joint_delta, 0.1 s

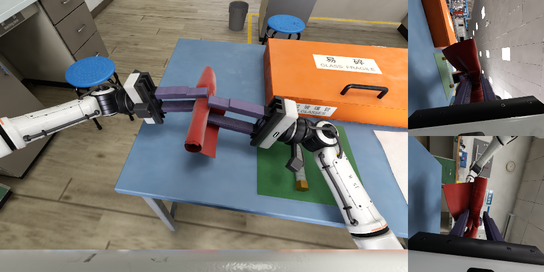R joints 8 21 -13 103 -62 62 -169, 429 -14 148, 14 97 20, -2 -20 98, 42. L joints 59 39 -82 78 -1 63 -24, 461 0 151, -15 -97 18, 2 17 98, 26. Torso joints 299. Base. Head 0 55. Camera 142 0 457, 57 0 -82, 0 -100 0

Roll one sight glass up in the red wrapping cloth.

R506544505530484496545500 L500500500501501500500493 B500500500
